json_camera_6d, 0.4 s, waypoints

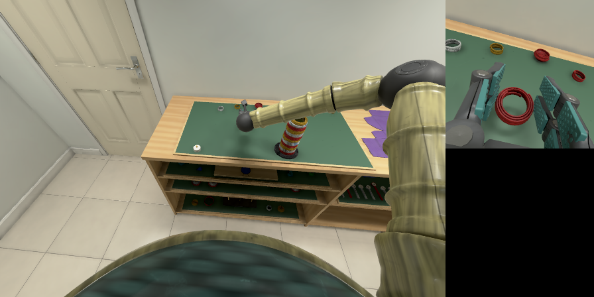R 137 -191 957, 16 -33 93, 98 13 -12, 51. Base. Camera 687, 0 -67 -74
{"arm": {"position": [0.137, -0.191, 0.957], "rotation": [0.083, -0.934, -0.347, 0.984, 0.132, -0.120], "gripper": 0.051}, "base": [0.000, 0.000, 0.000]}

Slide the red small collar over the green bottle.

{"arm": {"position": [0.189, -0.239, 0.830], "rotation": [0.031, -0.938, -0.345, 0.998, 0.049, -0.044], "gripper": 0.049}, "base": [0.000, 0.000, 0.000]}
